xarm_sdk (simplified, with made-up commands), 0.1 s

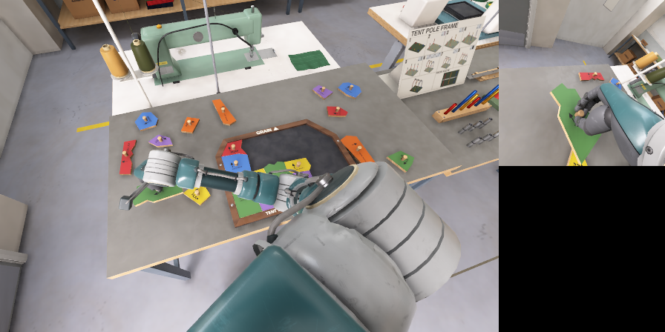R 509 -44 79, 0 1 -100, 98 18 0, 5, tips 15 37 124, 24 58 125, 6 56 125, -10 40 59, -21 39 54. Base. Head -44 59. Camera 102 -49 697, 36 -36 -86, -70 -72 0
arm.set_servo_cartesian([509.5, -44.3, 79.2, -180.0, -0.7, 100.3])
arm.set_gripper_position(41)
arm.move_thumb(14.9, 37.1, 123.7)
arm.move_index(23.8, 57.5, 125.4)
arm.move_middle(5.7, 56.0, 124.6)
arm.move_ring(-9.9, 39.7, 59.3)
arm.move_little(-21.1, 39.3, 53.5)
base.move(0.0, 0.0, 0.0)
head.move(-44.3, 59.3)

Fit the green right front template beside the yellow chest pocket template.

arm.set_servo_cartesian([490.3, -93.1, 83.8, -179.5, -0.5, 91.3])
arm.set_gripper_position(0)
arm.move_thumb(16.9, 47.1, 120.7)
arm.move_index(22.7, 50.7, 123.4)
arm.move_middle(5.7, 52.0, 122.6)
arm.move_ring(-9.9, 40.8, 57.2)
arm.move_little(-21.1, 40.3, 51.5)
